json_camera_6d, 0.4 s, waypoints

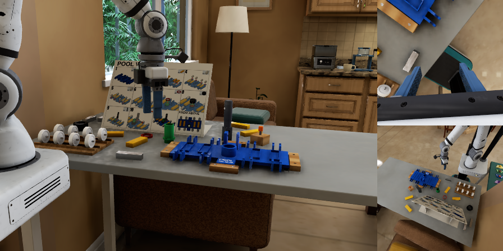R -99 -39 909, -2 97 24, 46 22 -86, 66. Base. Camera 1169, 2 -97 -24
{"arm": {"position": [-0.099, -0.039, 0.909], "rotation": [0.886, -0.097, 0.453, 0.463, 0.222, -0.858], "gripper": 0.066}, "base": [0.000, 0.000, 0.000]}

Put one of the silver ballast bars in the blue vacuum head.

{"arm": {"position": [-0.144, 0.009, 0.965], "rotation": [0.995, -0.005, 0.100, 0.098, 0.244, -0.965], "gripper": 0.055}, "base": [0.000, 0.000, 0.000]}
